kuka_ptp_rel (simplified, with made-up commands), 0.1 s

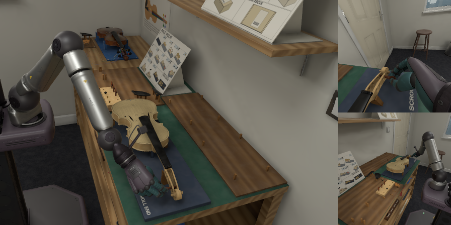R joints 42 43 -23 92 -51 -16 115, 458 -545 63, 67 -9 -74, -8 -100 5, 0, tips 16 39 124, 24 56 126, 7 53 125, -10 41 58, -21 41 53. Torso joints 577. Base. Camera 169 -1175 775, 36 78 -52, 92 -37 8

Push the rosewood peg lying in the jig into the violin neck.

PTP_REL {A1 -0.16, A2 0.11, A3 -0.28, A4 0.13, A5 0.59, A6 -0.55, A7 -0.49}
